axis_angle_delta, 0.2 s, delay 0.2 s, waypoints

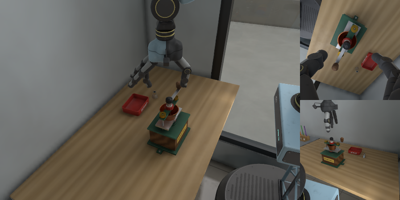R 582 135 304, 0 -1 -100, 95 30 0, 104, tips 0 -65 176, 30 125 157, 0 62 178, -30 125 157. Camera 366 763 767, 32 -70 -63, -93 -37 -6

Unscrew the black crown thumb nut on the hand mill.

position: 0.0 0.5 -0.1; rotation: 0.92 -0.25 -0.29 0.4; gripper: 10.4; thumb: 0.0 -0.1 0.1; index: 0.0 0.0 0.0; middle: 0.0 0.0 0.0; ring: 0.0 0.0 0.0
